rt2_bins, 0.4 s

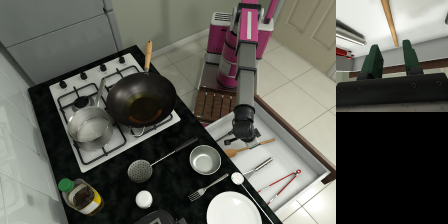R 836 88 810, -26 43 -87, -86 -51 0, 36. Camera 1390 -156 1774, -54 -17 -82, -24 97 -4

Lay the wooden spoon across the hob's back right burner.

0 127 126 86 128 128 128 156
